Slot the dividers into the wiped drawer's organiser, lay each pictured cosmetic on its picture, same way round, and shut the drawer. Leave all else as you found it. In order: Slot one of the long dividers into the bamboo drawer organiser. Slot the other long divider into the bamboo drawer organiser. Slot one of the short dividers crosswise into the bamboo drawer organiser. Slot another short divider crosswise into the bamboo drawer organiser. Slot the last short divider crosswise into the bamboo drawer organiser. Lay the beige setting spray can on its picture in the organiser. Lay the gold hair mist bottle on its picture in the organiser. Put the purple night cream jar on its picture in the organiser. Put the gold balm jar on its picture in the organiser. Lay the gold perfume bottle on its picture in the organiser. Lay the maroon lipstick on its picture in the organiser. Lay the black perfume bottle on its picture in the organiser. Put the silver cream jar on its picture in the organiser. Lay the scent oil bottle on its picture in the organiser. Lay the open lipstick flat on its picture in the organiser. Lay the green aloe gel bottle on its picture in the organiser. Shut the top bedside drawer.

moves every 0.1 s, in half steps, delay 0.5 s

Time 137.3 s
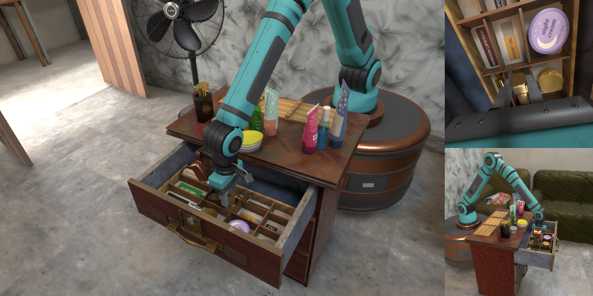C536 R489664399500600500444500417037

R501470502
R501476502
hold
hold
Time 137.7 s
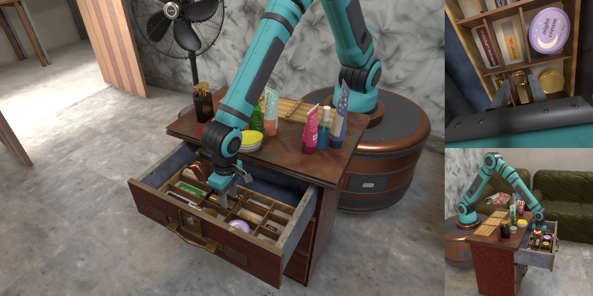C536 R489664399501600500444501417038

hold
hold
hold
hold
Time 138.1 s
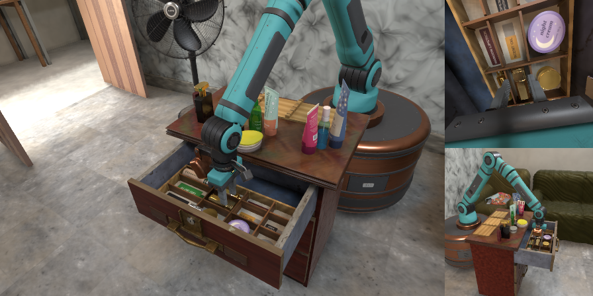C536 R489660399501600500444501417038

hold
R497480507497500499500
R493460514495500496500
R487426528492502491500
R484398540491502487500
R480374550489504483500
R476356557486504480500
R472350565485504479500
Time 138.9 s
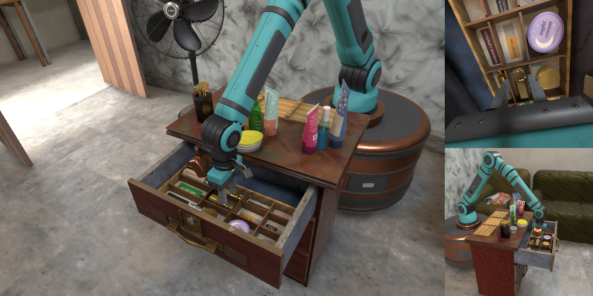C536 R489660399501600500444501417038

R470348572484504477500
R469354581483506476500
R465360589481506474500
R464370600480508473500
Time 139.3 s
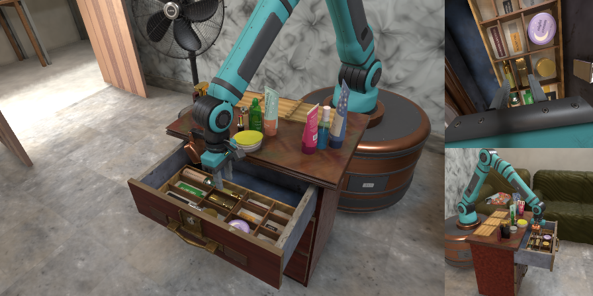C536 R487646404506600496443500418038

R460380610478508471500
R458394620478508471500
R454408630475508471503
R452424638475510472500
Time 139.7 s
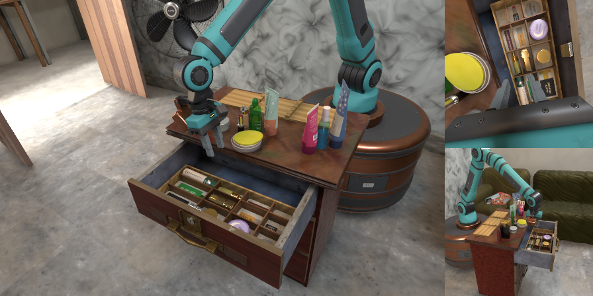C536 R482623415518598487441500419038

R452442646474510472500
R451458649475512471500
R451474651475512471500
R454494652473512470500
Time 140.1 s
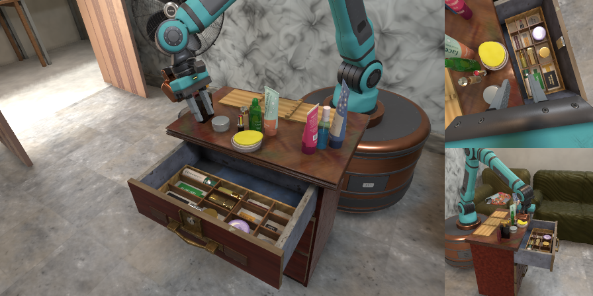C536 R477606429530593477438500422038

R457512650470512471500
R458536644468512470500
R463552633469512472500
R471562611473510474500
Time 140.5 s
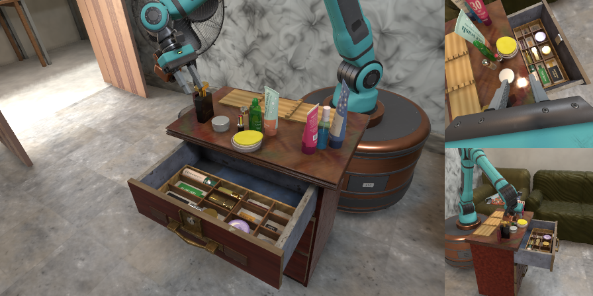C536 R468594453543581461433499426041

R481560588477508478500
R488548562482506484500
R494536540488504489500
R497520521492502493500
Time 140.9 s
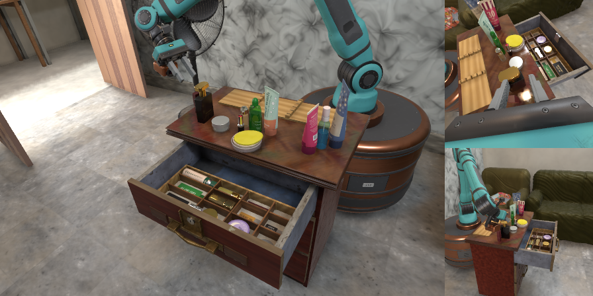C536 R460594477551566446428499431041

hold
hold
hold
hold
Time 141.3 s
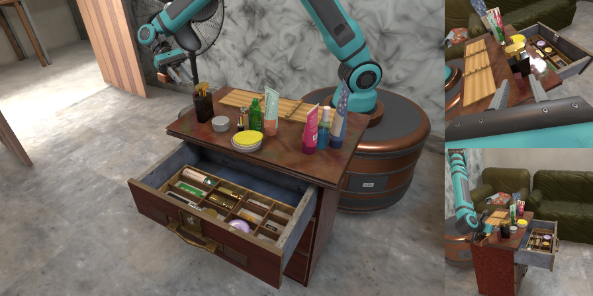C536 R456604493556551434424499435041

hold
hold
R504498498
hold
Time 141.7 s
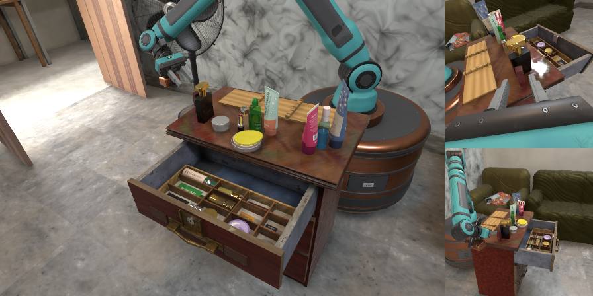C536 R455607496557547432424499435041

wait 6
R508502491
R517510480500502500496
R530520465
R537528456503504500496
R540528453503504500500
R537526455502504501496
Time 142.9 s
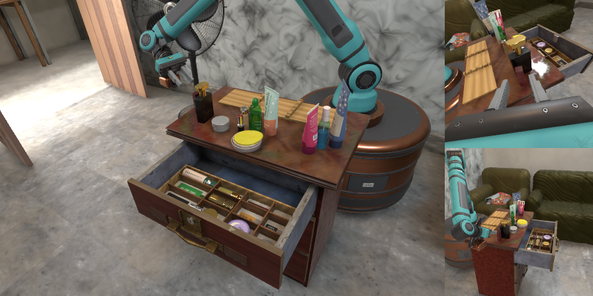C536 R456607495557547432424499435041

R531520466
R522514476
R513508487
R508502493500500500500
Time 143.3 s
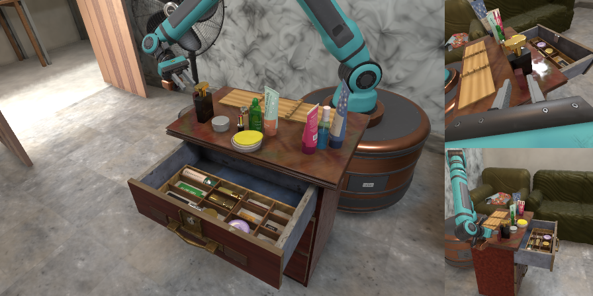C536 R459610491556547432423500436033

hold
R503498500500500500496
hold
R500498500500500500496
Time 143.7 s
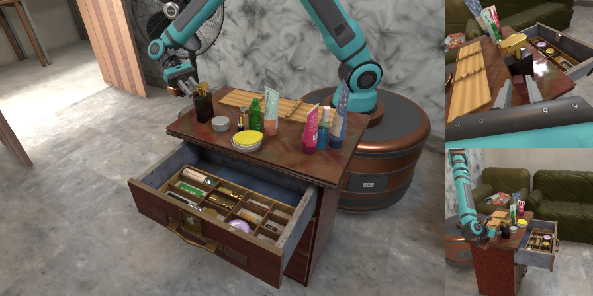C536 R463614486555547431422500437029

hold
R503496500500500500496
R503496500
hold
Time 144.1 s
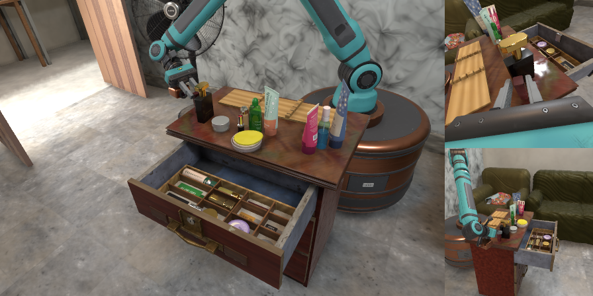C536 R464615484555547431422500437025

hold
R503480500500500500496
R503458500502500501500
R502422501509494505500
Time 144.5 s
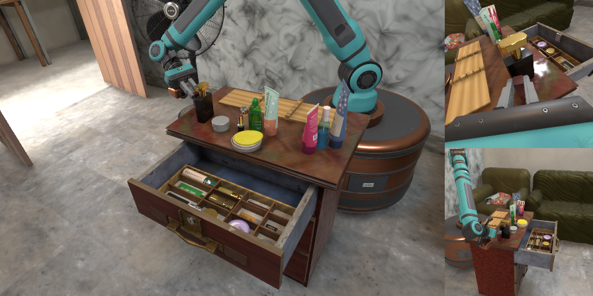C536 R464615484555547431422500437020

R503392503517490508500
R504364501527482511500
R510348498534480515500
R521346476538476520500
R535358451541474524500
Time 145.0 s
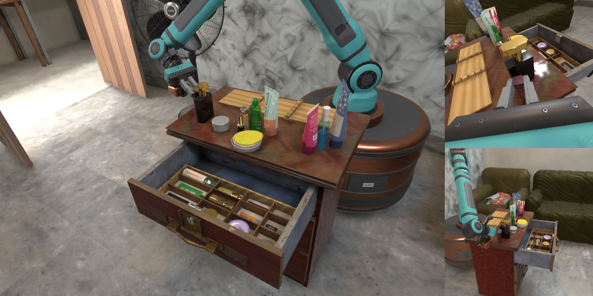C536 R464613484555547431422500437020

R553394415538474524500
R566432387536476523500
R578468368530478521500
R581490358527480522500
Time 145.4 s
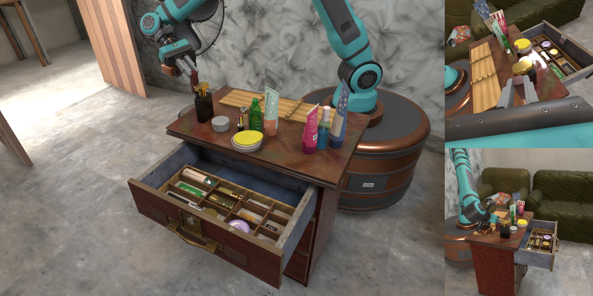C536 R465595485557558442427504432020

R584504355524482520500
R583510355523484520500
R584512354523484521500
R583510355522484521500
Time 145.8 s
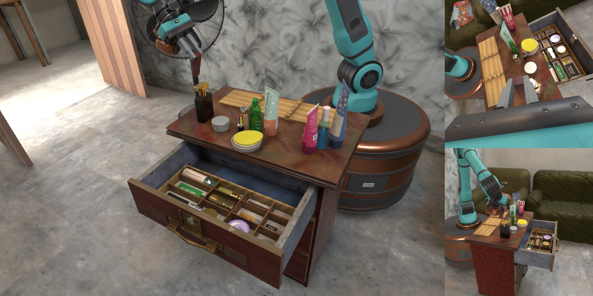C536 R471576474555575464436511424020

R584512354522482521500
R581516355522482522500
R581526355521482522500
R580536359521482522500
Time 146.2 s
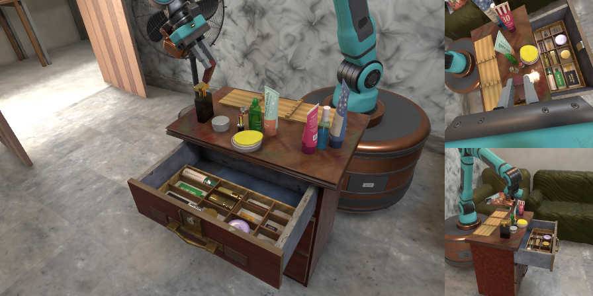C536 R484576452549585481443515420020

R578556365520482523500
R575574374521480520500
R567598390520482519500
R560618405518482517500
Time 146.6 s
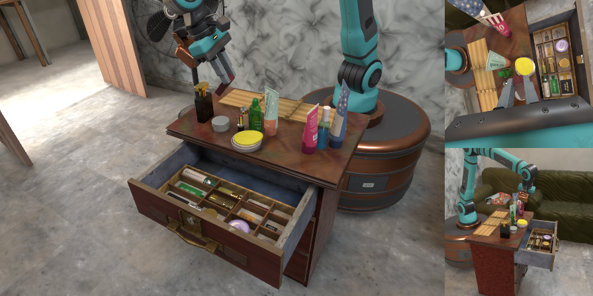C536 R496578429540592497448520417020

R549638428517484516500
R540652449515486513500
R527660472513490509500
R518666492511492506500
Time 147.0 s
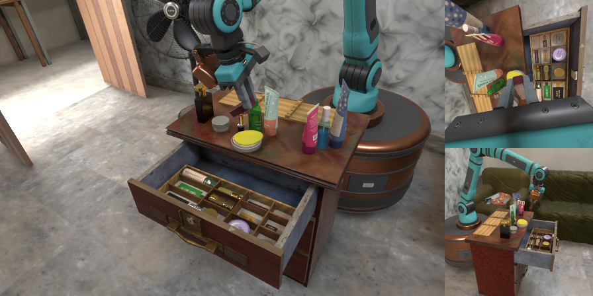C536 R510588405527595514455525414020

R510666507511494504500
R504662518508494503500
R498644525507496501500
R496620526
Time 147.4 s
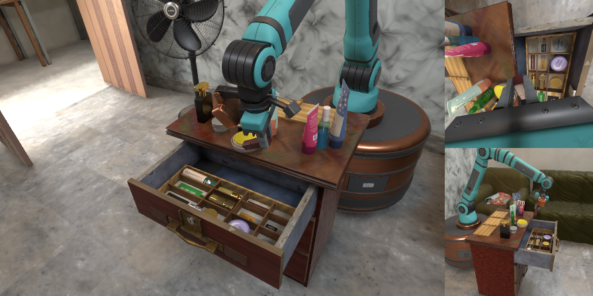C536 R517606394518595524460529413020

R495586524
R496558517502500499500
R498530510
hold
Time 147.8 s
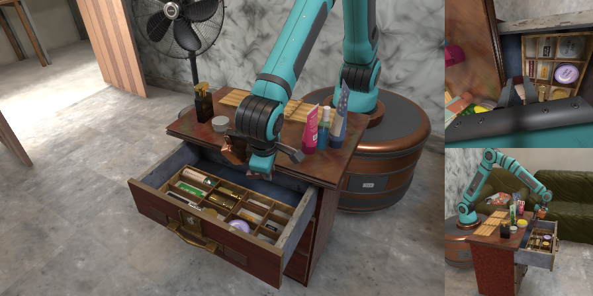C536 R519633393514594531463534413020

hold
R501498502
hold
hold
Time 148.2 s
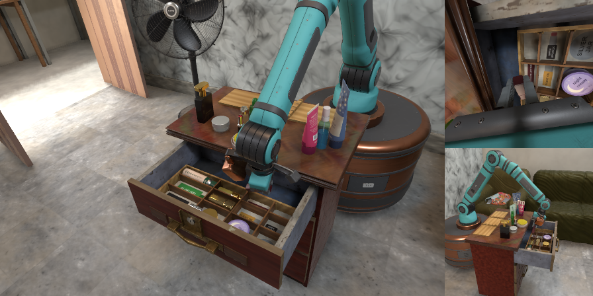C536 R518650396514593533464536414020

hold
hold
R499496503
hold
hold
R499498503
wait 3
R501512502501500502500
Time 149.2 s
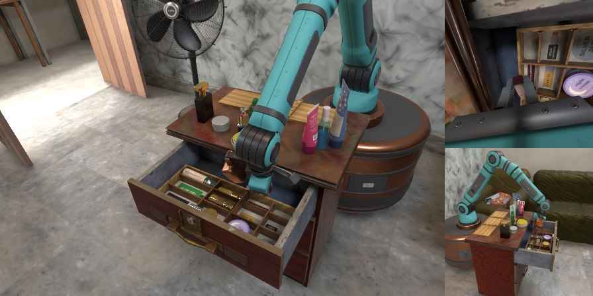C536 R518652397514593533464536414020

R501526502
R501544502
R501550502
R501550502498502501500
R501544502498504501500
R501534502498508501500
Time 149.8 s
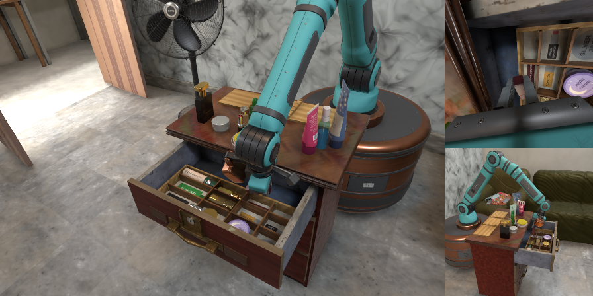C536 R518652397514593533464536414020

R503524501498512501500
R504518498500512500500
R504514498500510500500
hold
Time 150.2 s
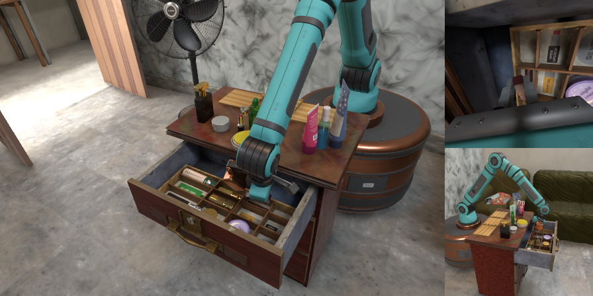C536 R518660397514593534464536414020

hold
hold
hold
R501500502499500498510
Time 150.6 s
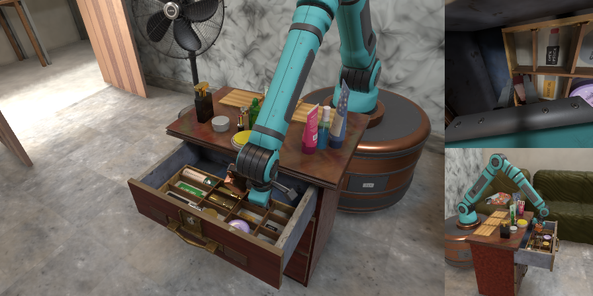C536 R518665397515593532458536416020

R501500502499500498504
R500494500
R498482496
R496468493
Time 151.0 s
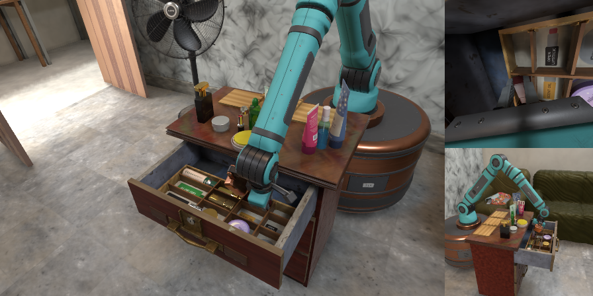C536 R519666397515593532457536417020

R494458489
R494458488
R494464489
R495474494
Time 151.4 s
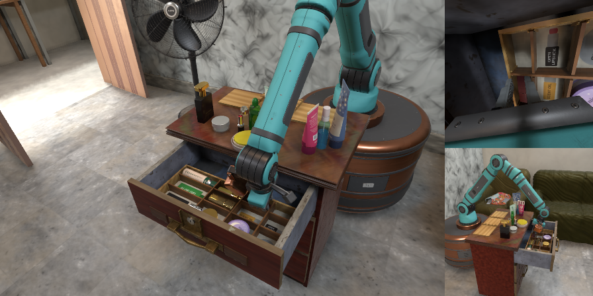C536 R519666397516593532457536417024

hold
hold
hold
hold
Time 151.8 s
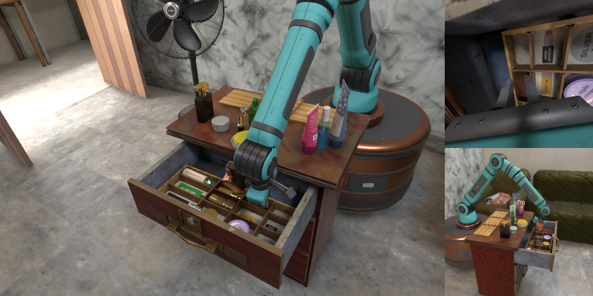C536 R518660395516593532457536417024

hold
hold
hold
R499480503497502499500
R498458505496502497500
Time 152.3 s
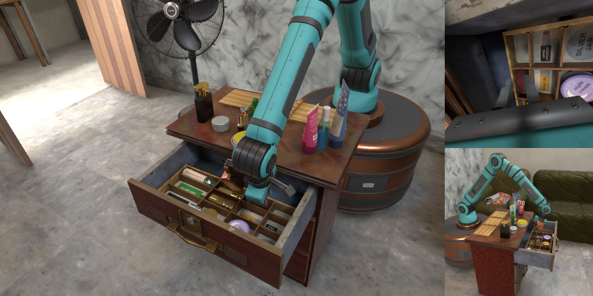C536 R517658394516593532457536417024

R494422510492504493500
R491392514488506490500
R485366519486506487500
R483348524483508484503
R477342533482508483500
R472342542481508481504
R461348555480508479500
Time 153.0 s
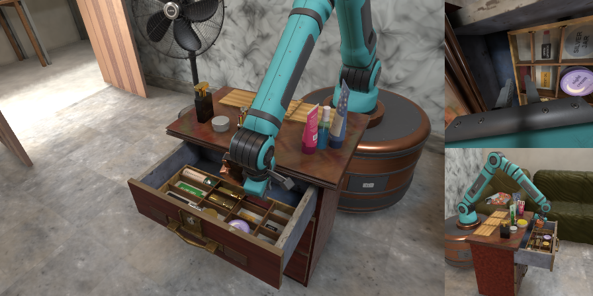C536 R517652395518594530456535417024

R454356567479508477507
R444370582477508478500
R437382594477508478508
R429400605477508478500
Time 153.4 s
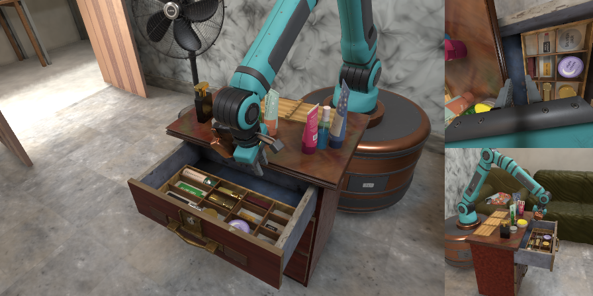C536 R514629399527594520456531416031

R423418615477508478510
R417436622477506478500
R414452629477506478509
R412466633478504480500
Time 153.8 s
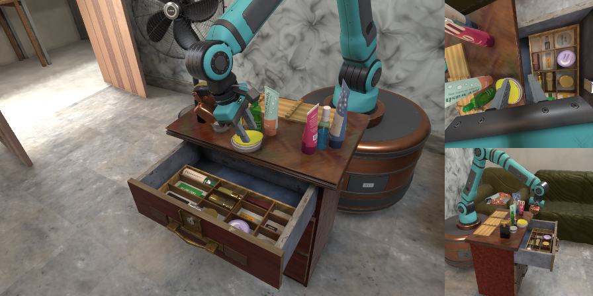C536 R506607409539592508455526414046

R411476632478504480510
R410482633479504482500
R411488632478504480509
R412500634477504478500
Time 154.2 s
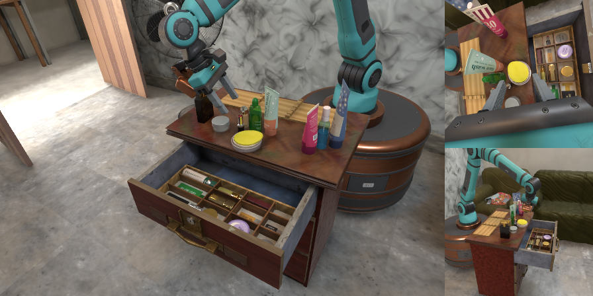C536 R496595424548588496454521414056

R415512630474504475505
R423532624469504471500
R432550612467504468500
R449562592467502468500
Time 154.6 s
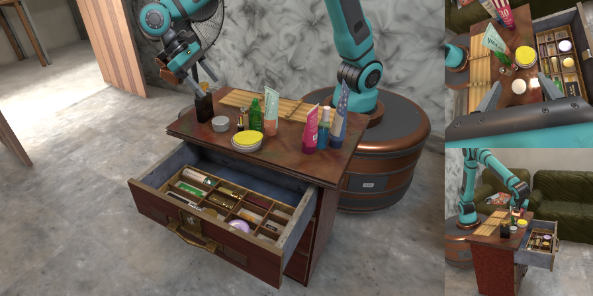C536 R480590447558580483454515412084

R463564571469502471500
R478552548477500478500
R488538529483500484500
R495520516
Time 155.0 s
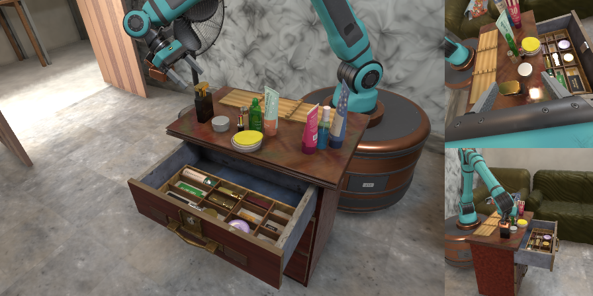C536 R466593468568567470453508412089

hold
hold
hold
R502498499
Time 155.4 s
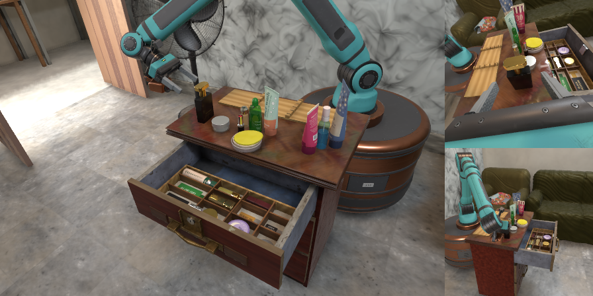C536 R460603479577550460453501412089

hold
hold
hold
R504498498
hold
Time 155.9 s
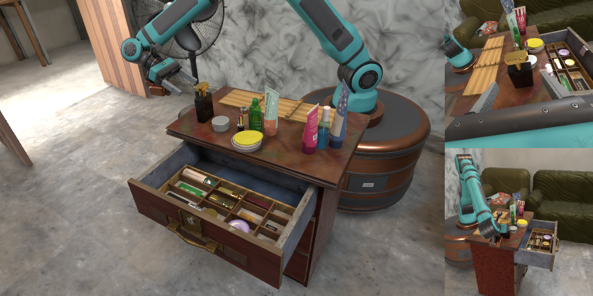C536 R459605480578547459453500412089

hold
R504496498
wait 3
R511504494500502500500
R521510489500504500496
R538522478500508500500
R550528471500510500496
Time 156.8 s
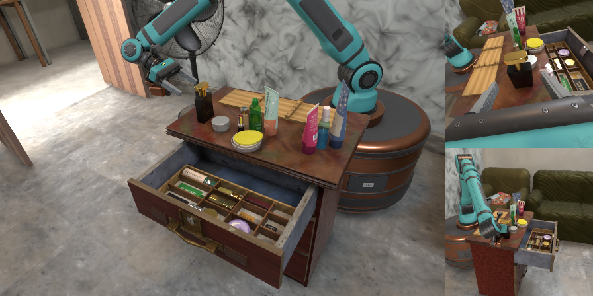C536 R459605480578547459453500412089

R553530468502508499496
R550528471502506499496
R538522478500504500496
R529514485500502500495
R518508491
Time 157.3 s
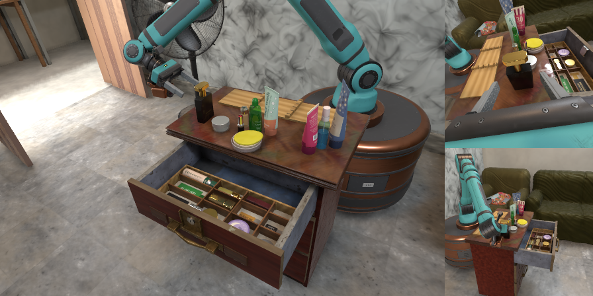C536 R461606479577547457452500412085

R510502497
hold
R503498501500500500496
hold
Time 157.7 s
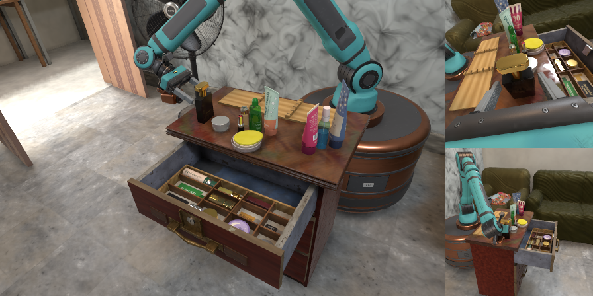C536 R469611474576547455448500414077

R503496501500500500496
hold
R502496499500500500496
hold
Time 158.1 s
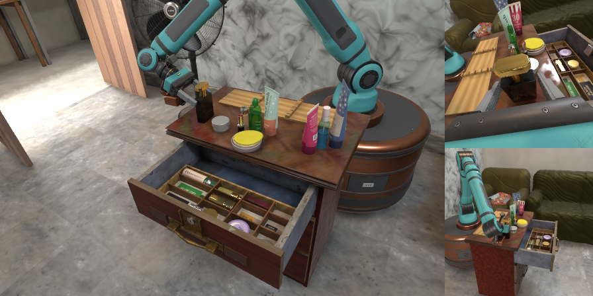C536 R471613473576547454448500415075

hold
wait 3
R503496501
hold
hold
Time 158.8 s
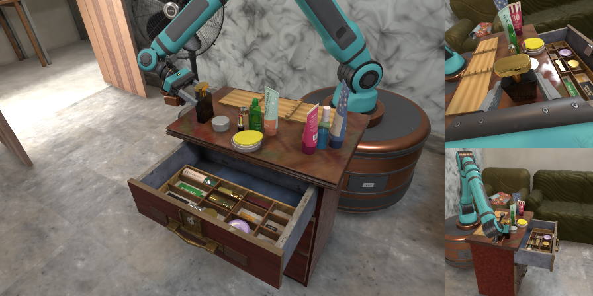C536 R471613473576547454448500415068

R503480501
R500464496502500503500
R488458468508500514500
R474462434516502526500
R460472396522502536500
R452480370526504543500
R451488354525504545500
R454498348525504545500
R456512346525504544500
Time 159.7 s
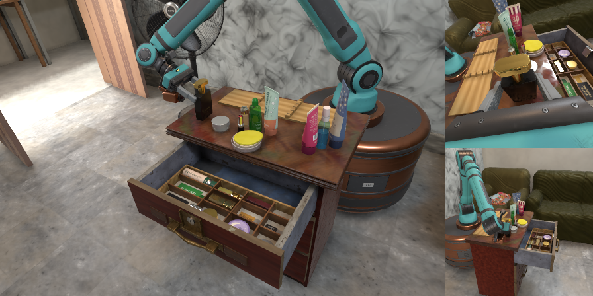C536 R470609471574550455448501415068

R457528348528504544500
R456548352529504546500
R457570362528504548500
R461592377529502548500
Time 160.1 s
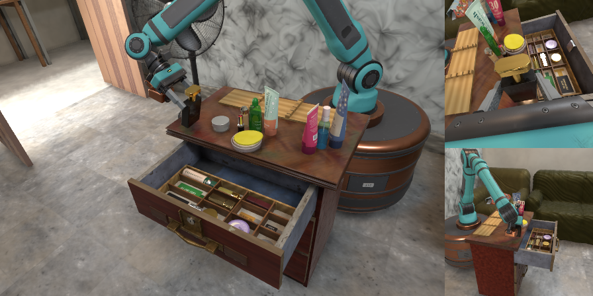C536 R463606452560571463447501415068

R464612394529502548500
R470624414528502546500
R475630433526502543500
R480620451522502536500
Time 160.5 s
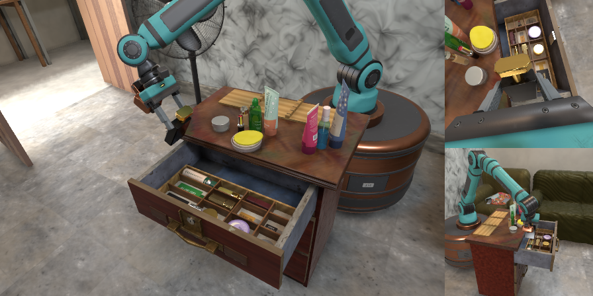C536 R456611428541588474446501416068

R485606467519502528500
R489578481513502520500
R495552489509500513500
R498528497
